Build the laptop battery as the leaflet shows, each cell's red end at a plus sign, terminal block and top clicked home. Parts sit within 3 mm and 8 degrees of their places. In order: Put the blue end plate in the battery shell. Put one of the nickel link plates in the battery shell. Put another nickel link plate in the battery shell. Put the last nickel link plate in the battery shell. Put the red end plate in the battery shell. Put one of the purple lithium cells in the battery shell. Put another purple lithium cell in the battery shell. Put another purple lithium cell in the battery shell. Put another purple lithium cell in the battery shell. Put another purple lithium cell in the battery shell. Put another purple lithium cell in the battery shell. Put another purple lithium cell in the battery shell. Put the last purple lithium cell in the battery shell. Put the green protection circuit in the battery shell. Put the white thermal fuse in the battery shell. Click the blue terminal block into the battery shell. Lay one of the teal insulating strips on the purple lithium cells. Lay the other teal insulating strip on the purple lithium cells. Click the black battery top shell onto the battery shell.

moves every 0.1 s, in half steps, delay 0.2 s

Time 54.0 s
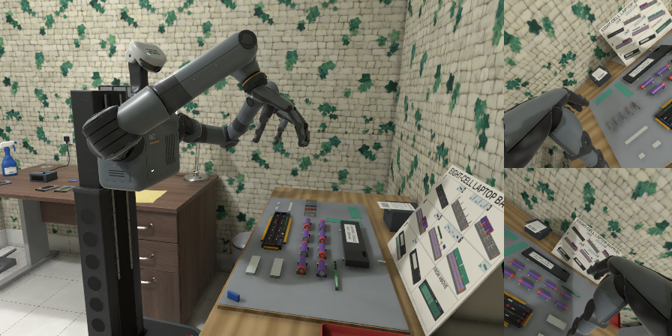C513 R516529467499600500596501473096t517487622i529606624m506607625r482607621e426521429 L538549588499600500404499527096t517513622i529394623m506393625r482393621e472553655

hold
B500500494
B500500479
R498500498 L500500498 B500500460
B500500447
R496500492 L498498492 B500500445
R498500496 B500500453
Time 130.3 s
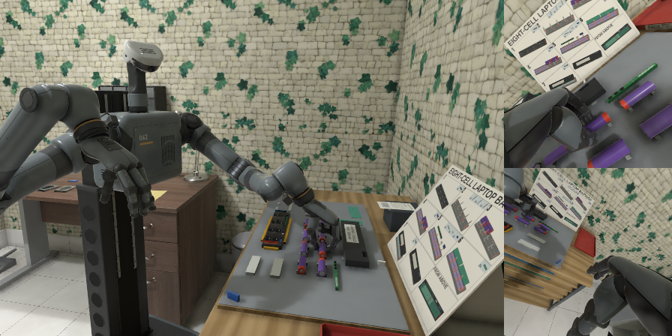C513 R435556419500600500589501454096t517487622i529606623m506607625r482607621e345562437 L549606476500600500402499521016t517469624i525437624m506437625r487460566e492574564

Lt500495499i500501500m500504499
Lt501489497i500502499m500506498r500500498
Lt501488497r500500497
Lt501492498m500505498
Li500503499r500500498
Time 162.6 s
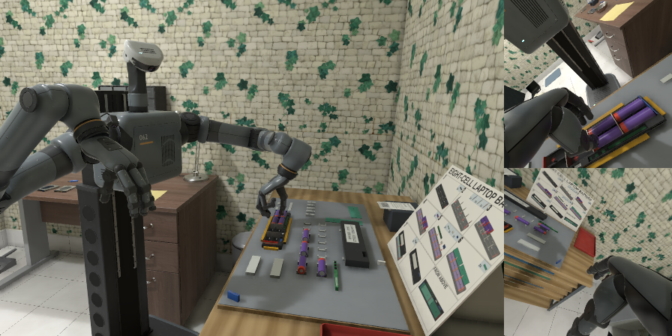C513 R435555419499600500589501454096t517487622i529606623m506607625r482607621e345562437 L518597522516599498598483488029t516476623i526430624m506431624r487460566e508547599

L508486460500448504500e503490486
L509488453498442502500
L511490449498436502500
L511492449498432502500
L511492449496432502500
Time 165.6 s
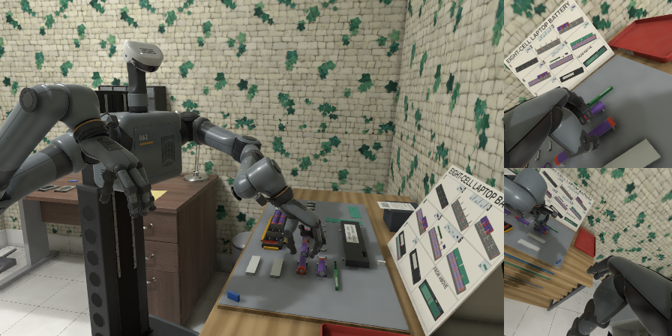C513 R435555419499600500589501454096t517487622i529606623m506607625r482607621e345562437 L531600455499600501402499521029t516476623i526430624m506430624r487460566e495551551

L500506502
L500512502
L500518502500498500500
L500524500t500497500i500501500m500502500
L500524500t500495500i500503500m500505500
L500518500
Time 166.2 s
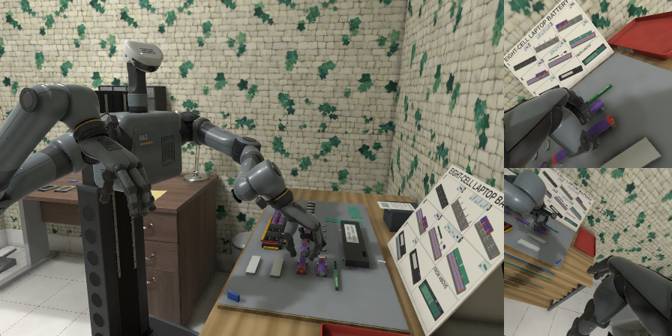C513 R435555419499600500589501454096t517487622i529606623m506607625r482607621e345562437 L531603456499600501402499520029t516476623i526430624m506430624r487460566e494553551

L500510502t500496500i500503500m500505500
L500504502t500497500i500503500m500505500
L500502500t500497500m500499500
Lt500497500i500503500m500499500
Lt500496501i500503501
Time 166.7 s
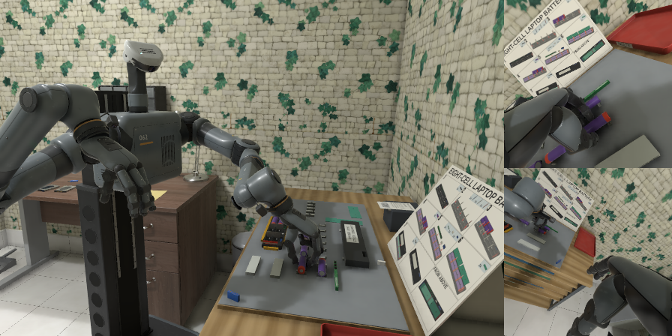C513 R435555419499600500589501454096t517487622i529606623m506607625r482607621e345562437 L532607455500600501402499520018t517470623i525435624m506436625r487460566e494554551

Lt500496500
Lt501500500i500499500m500501500
Lt501493497i500503498m500504498r500500499
Lt502485495i499507497m500508497r500500497
Lt502480493i499510497m500510496
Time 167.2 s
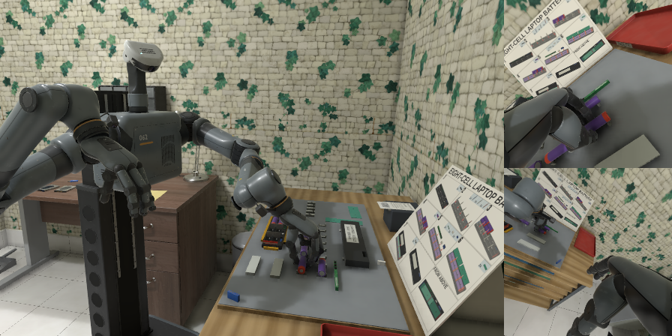C513 R435555419500600500589501454096t517487622i529606623m506607625r482607621e345562437 L531607455499600501402499520016t517468624i525435625m506435625r487460566e494554551

Lt502482494r500500497
Lr500500497
Lr500500497
Lr500500497
Lr500500497
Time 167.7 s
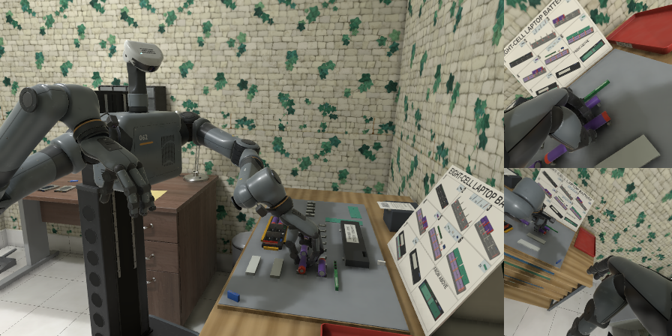C513 R435555419499600500589501454096t517487622i529606623m506607625r482607621e345562437 L531607455500600501402499520013t516466623i525437624m506436624r487460562e494554551

hold
hold
L498490500r500499498
L498478502
L498462506
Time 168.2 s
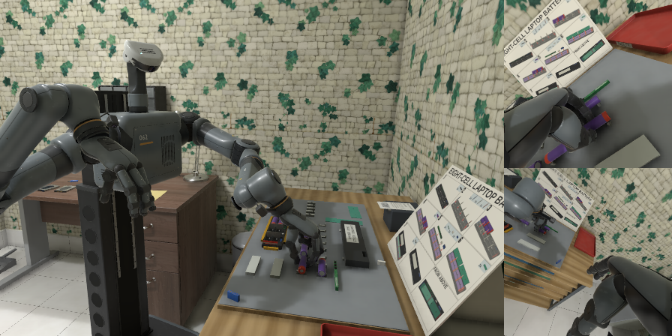C513 R435556419499600500589501454096t517487622i529606623m506607625r482607621e345562437 L531607455499600501402499520012t516466623i525437624m506436624r487460559e494554551

L497452518m500509497r500498499e519478521
L492454544
L488462571
L483474595
L480482613
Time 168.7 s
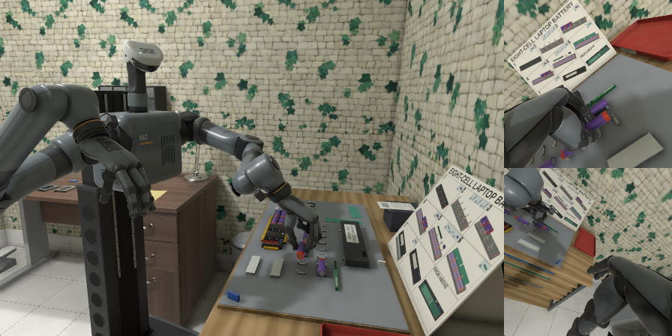C513 R435556418500600501589501454096t517487622i529606623m506607625r482607621e345562437 L530596462500600501402500520012t517466623i525437624m506436624r486457556e501551561

R500500502 L479492623e527510619
L479498619502502502500e516504617
L478506609502502502500e506504606
L481512597e497506594
L484520579e492506577
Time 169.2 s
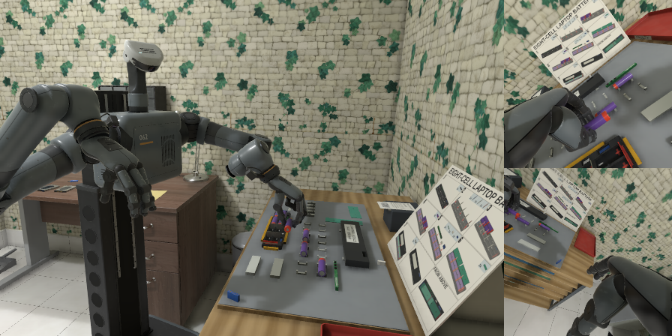C513 R435556419500600501589501454096t517487622i529606623m506607625r482607621e345562437 L524593496500600500402500521012t517466623i525437624m506436624r486457556e507554593

L487524561
L492526540
L497526522
L498518508
hold
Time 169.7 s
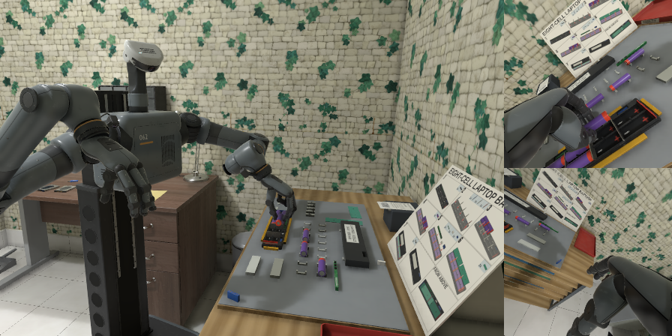C513 R435556419500600500589501454096t517487622i529606623m506607625r482607621e345562437 L521598510499600500402499521012t517466623i525437624m506436624r486457556e504556607

hold
L500500500
hold
hold
L500508500486500503500
L498516502474500505500
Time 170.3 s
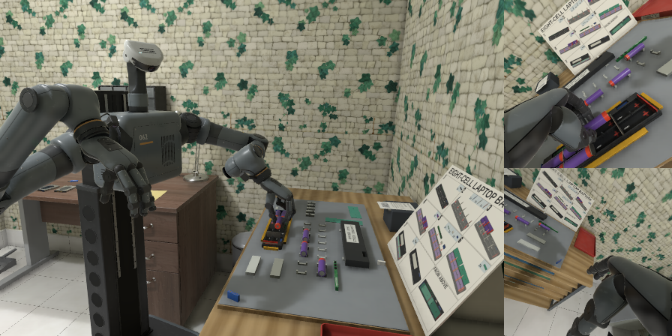C513 R435556419499600500589501454096t517487622i529606623m506607625r482607621e345562437 L521600510499600499402499521012t517466623i525437624m506436624r486457556e504556607

L498516504480500505500
L500510504
L502504506
L502504508
L500504506506500498500
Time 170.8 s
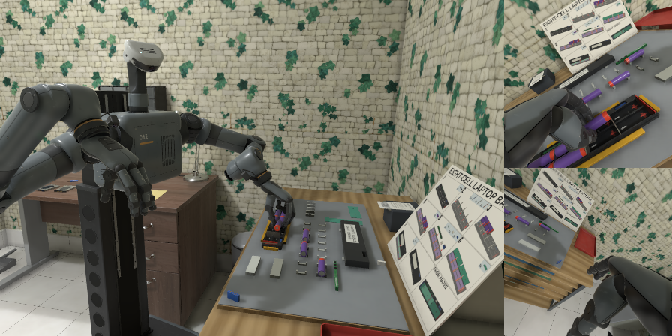C513 R435556419499600500589501454096t517487622i529606623m506607625r482607621e345562437 L521603511496599488402499521012t517466623i525437624m506436624r486457556e502558614

L500504502512500497500
L500506498512500497500
L500508498512500497500
L500508500510500497500
L500510500508500498500t501487496i499507498m500506498
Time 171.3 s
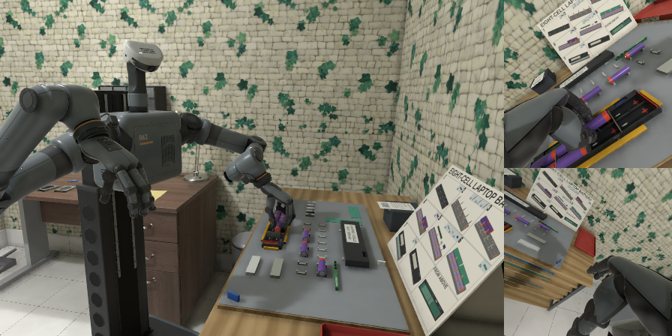C513 R435556418500600500589501454096t517487622i529606623m506607625r482607621e345562437 L521605511498600496402499521012t517466623i525437624m506437624r486457556e503558610

L500510500t500495499i500502500m500502500
Lt500501500i500499500m500499500
Lt500501500i500498500m500499500
L500508500t500501499i500497500m500498499
L500502500t500501500i500496501m500497500
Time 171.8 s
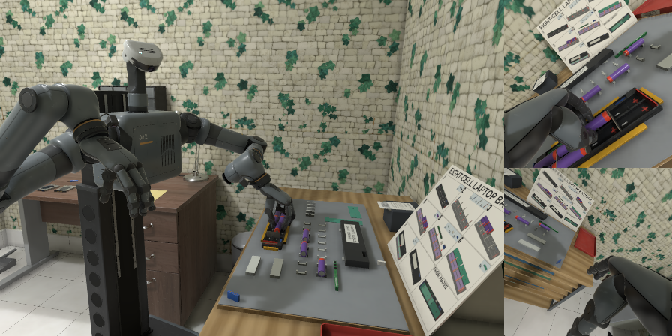C513 R435556419500600500589501454096t517487622i529606623m506607625r482607621e345562437 L521605511500600499402500521016t517469624i525437624m506436624r486457556e503559608

L500494500m500498500e504490500
L500486500t500501500i500496501m500500501
L500480500t500502500i500499500m500501500r500501502
L500482500t500503500i500501500r500502506
L500490500i500501500r500503507
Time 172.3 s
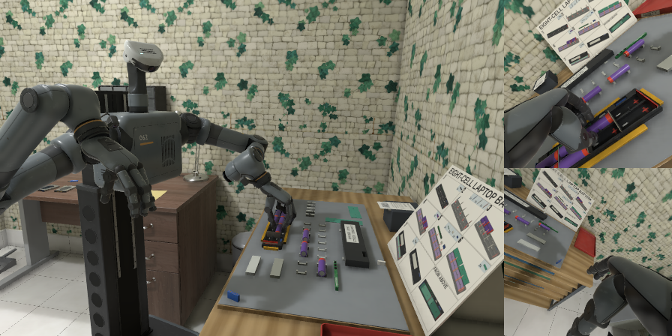C513 R435556419499600500589501454096t517487622i529606623m506607625r482607621e345562437 L521602511499600500402500521020t517470623i525433625m506434624r487458557e504557608

L500496500m500499500r500502506
R500500500 Lr500500505
hold
hold
L504492498t500504500i500497500m500497500r500500501
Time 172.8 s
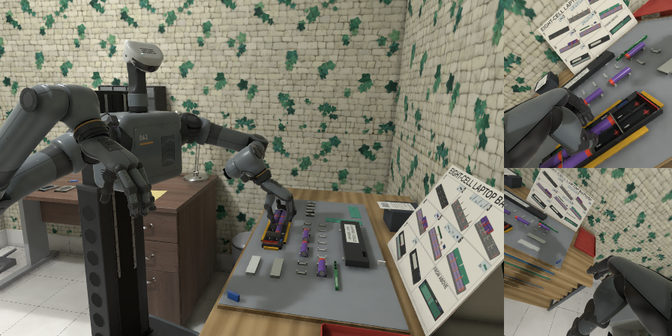C513 R435556419499600500589501454096t517487622i529606623m506607625r482607621e345562437 L521601511499600500402499521022t516472623i525434625m506433624r487460566e504556608

L510484495
L523480489
L537482484
L553486477
L563492473
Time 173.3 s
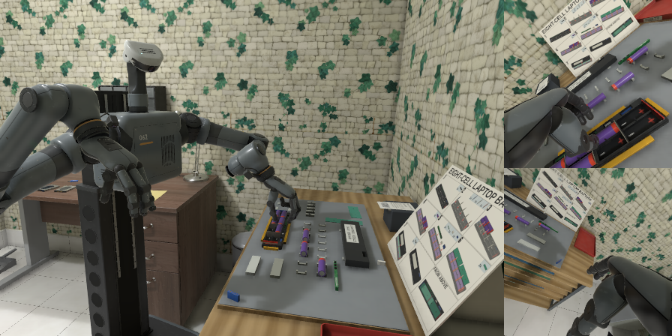C513 R435556419500600500589501454096t517487622i529606623m506607625r482607621e345562437 L527597508499600500402499521029t516476624i526431625m506431624r487460567e505555606

L561500473500500500500e506492472
L555506477e506490472
L537512484
L522516491
L508514496
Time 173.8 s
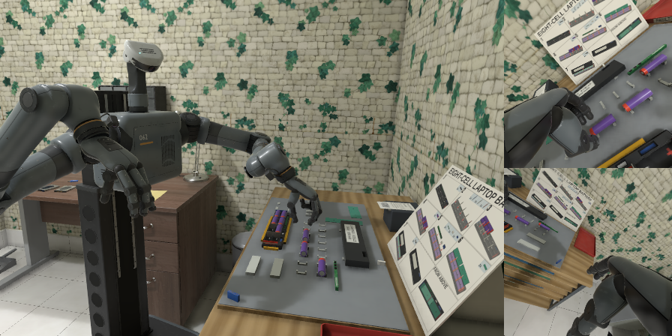C513 R435556419499600500589501454096t517487622i529606623m506607625r482607621e345562437 L541599502499600501402499521029t516476623i526431625m506430624r487460567e506553599

hold
L500502502
hold
hold
hold
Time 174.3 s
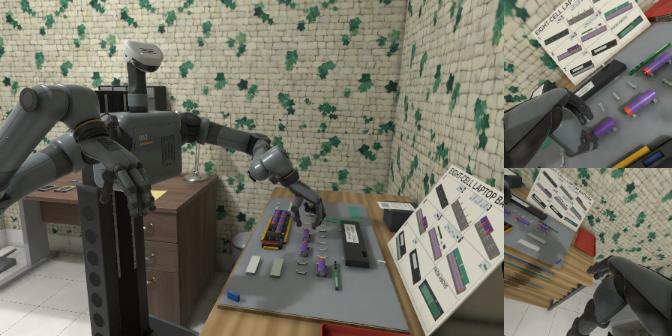C513 R435556419499600500589501454096t517487622i529606623m506607625r482607621e345562437 L542600502499600500402499521029t516476623i526431625m506430624r487460567e506554598

L500506500
L498512500502502500500
L498520500
L500524500t500496500i500503500m500502500
L500522500t500494500i500505500m500504500
L500518500m500504500
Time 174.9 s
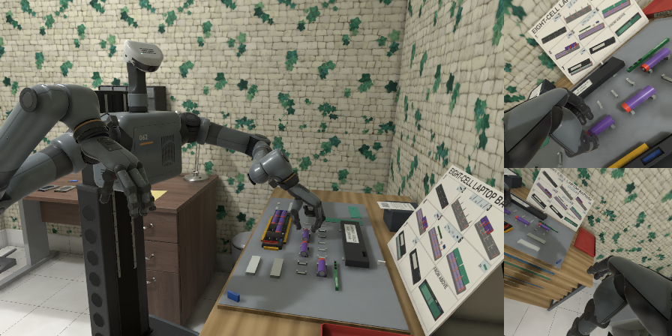C513 R435556419499600500589501454096t517487622i529606623m506607625r482607621e345562437 L542605502499600501403499522026t516475624i525432625m506431624r487460567e506556598

L500512500t500495500i500505500m500504500
Lt500496500i500505500m500504500
Lt500496500i500505500m500504500
L500500500t500501500i500501500m500505500
Lt501496499i500503499m500502499
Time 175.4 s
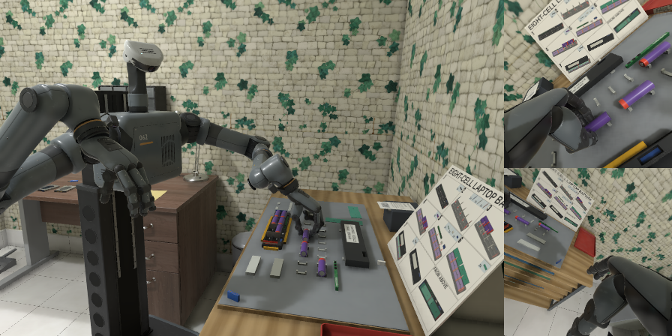C513 R435556419499600500589501454096t517487622i529606623m506607625r482607621e345562437 L542607502499600501402499522016t516469624i525438625m506436625r487460567e505557598

Lt502487496i500506498m500504498r500500498
Lt501492498i500503499m500501499r500500497
Lt501492498i500504499m500503499
Li500505499r500500497
L500490500t501491498m500504499
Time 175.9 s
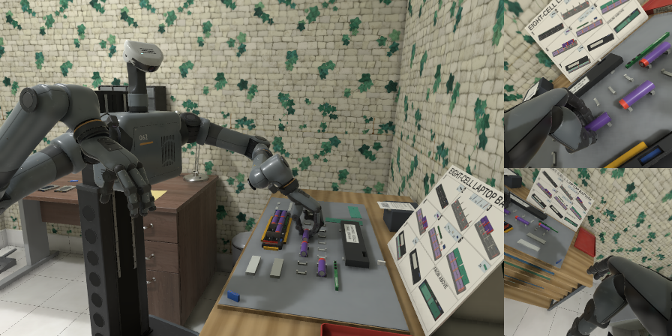C513 R435556419499600500589501454096t517487622i529606623m506607625r482607621e345562437 L542607502499600501402499522014t517468623i525438625m506437624r487460564e506557598

L498478500t501490497i499507498m500505498r500499498
L498468500500506500500
L496464502500514502500t501488497i499508498m500505498r500499498
L492470502500530502500t502486496m500506498
L488480503500544502500e500478536
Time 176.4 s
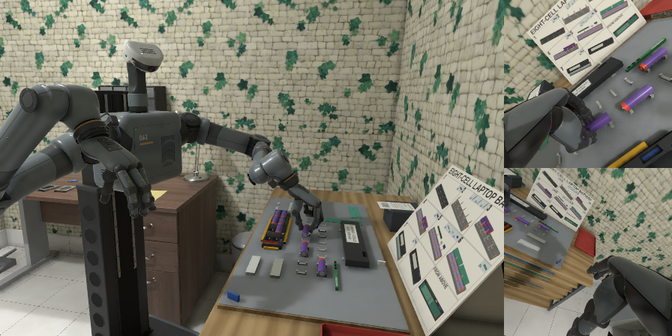C513 R435556419499600501589501454096t517487622i529606623m506607625r482607621e345562437 L541600502499600501405498530013t516468623i525439625m506438624r487459561e506554599

L482486503500556504500t502484495i499509497m500507498r500500498e498476542
L480488503502566504500e496478542
L480492503502570504500t502482494i499510496m500507497r500499498e496478536
L478494503502572504500
L478494503502574504500t503480493i499511496m500508496r500499499
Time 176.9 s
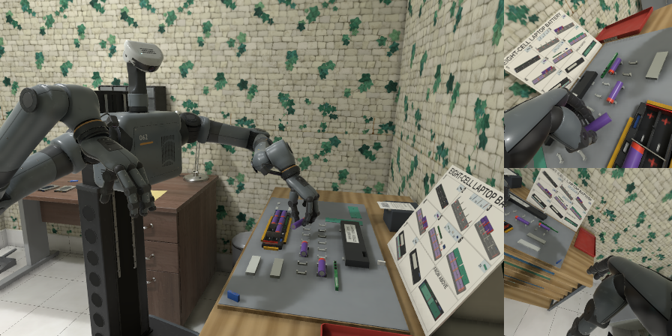C513 R435556419500600500589501454096t517487622i529606623m506607625r482607621e345562437 L536597503497600504437495578012t516468623i525439625m506438624r487458558e506548609

L478494503502574504500
L478496503502574502500
L476496503504574502500
L476496503504574502500
L476498501504574500500
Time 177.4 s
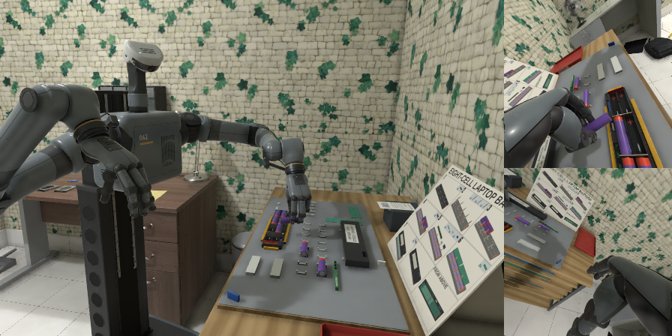C513 R435556419499600500589501454096t517487622i529606623m506607625r482607621e345562437 L530596504499600508496492600012t516468623i525439625m506439624r486457558e506544610

L476500501504574500500
L476500503504574500500
L474500503504574500500
L474502503506574498500t503479493r500500499e505498454
L476502505504574498500e505492454
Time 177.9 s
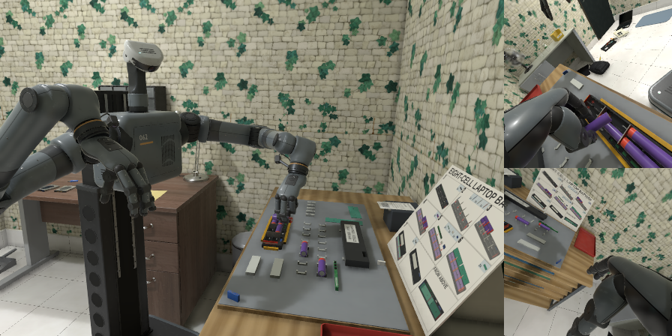C513 R435556419499600500589501454096t517487622i529606623m506607625r482607621e345562437 L523596505507599508567489574012t516468623i525439625m506439624r486457558e508546601

L476502505504572498500
L476502505504572496500
L478504505502570496500
L480506503502562498500
L482508505502554498500
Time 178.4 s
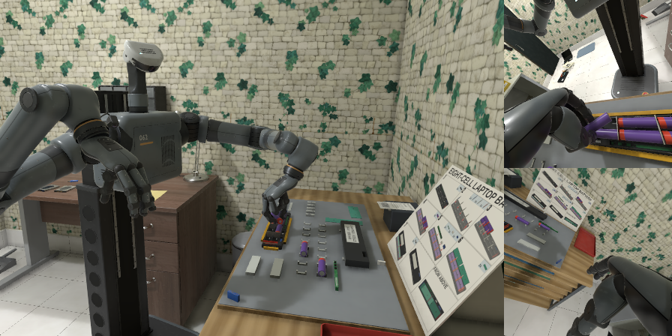C513 R435556419499600500589501454096t517487622i529606623m506607625r482607621e345562437 L518596506514599503597486520012t516467623i525439625m506438624r486457557e508545589

L484508505502546496500
L488508503500536496500
L492508502500526498500
L494510502502516500500
L498508500502508500500
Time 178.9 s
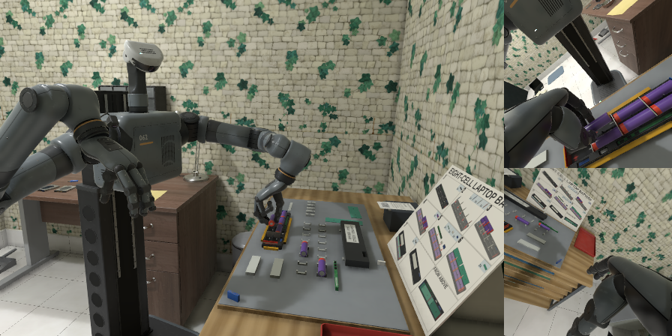C513 R435556419499600500589501454096t517487622i529606623m506607625r482607621e345562437 L514599507516599497597484480012t516467623i525439625m506438624r486457557e508546584

L500506500
hold
hold
hold
L498504500486496503500e502500528
L498508500474494505500
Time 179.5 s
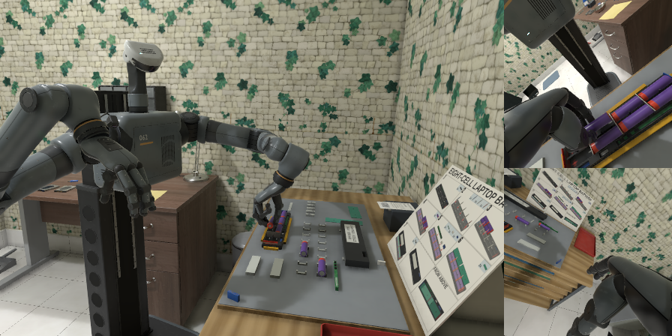C513 R435556419499600500589501454096t517487622i529606623m506607625r482607621e345562437 L514600507516599497596484478012t516467623i525439625m506438624r486457557e508547583

L500508502480496503500
L500508504
L502506506
L502504508
L500504506506500500500
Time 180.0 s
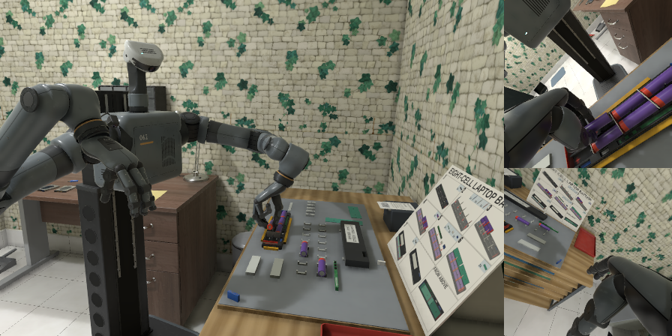C513 R435556419499600500589501454096t517487622i529606623m506607625r482607621e345562437 L514602507514598485597483483012t516467623i525439625m506438624r486457557e508548591

L500506502512500497500
L500508498512500497500
L500510498512500497500
L498508498510500497500
L500508498508500500500t503484495i499509497m500507498
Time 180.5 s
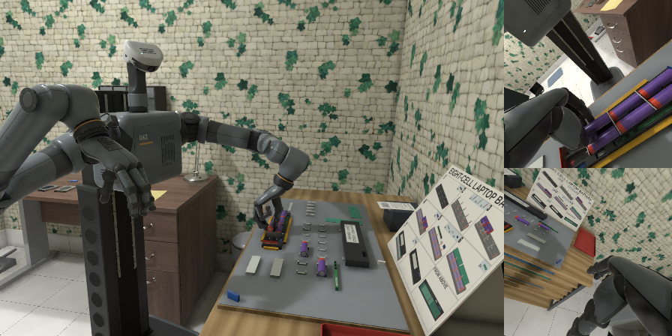C513 R435556418500600500589501454096t517487622i529606623m506607625r482607621e345562437 L514604507516599493597483481012t516467623i525439625m506438624r486457557e508548587

Lt501495499i500503499m500502499
Lt500501500i500499500m500500499
L502504500t500502500m500499500
L502502500t500503500i500499500m500499500
L502496500t500504500i500499500m500498500
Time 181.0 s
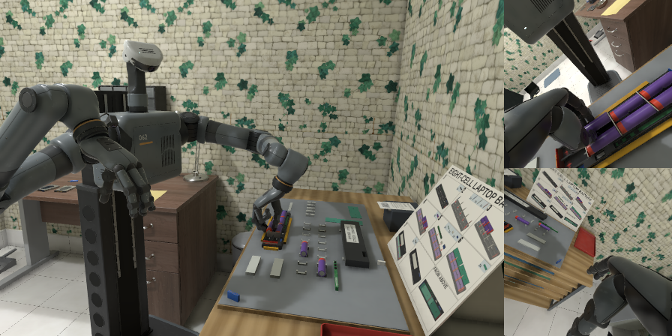C513 R435556419500600500589501454096t517487622i529606623m506607625r482607621e345562437 L513604507516599497597484480014t516467623i525437625m506436624r486457557e507548585

L502490500t500506500i500497499m500497499
L502482500
L500480500m500499500r500501502
L500484500i500499500r500501505
L500492500r500501505
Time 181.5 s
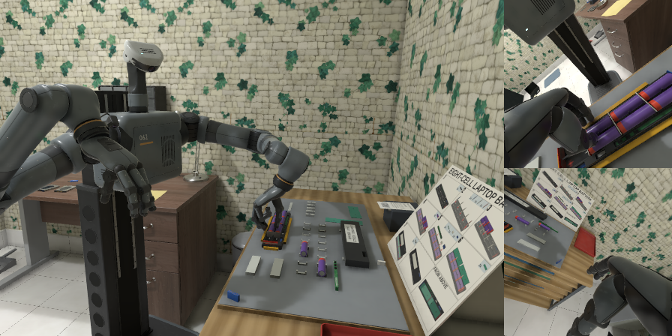C513 R435556419499600500589501454096t517487622i529606623m506607625r482607621e345562437 L514602507516599497597484480022t516473623i525434624m506433624r486457557e508547585

L500496500t501500501r500501506
Lr500501505
Lr500501504
hold
L500500500500498500500t500503500i500497501m500497501r500500501
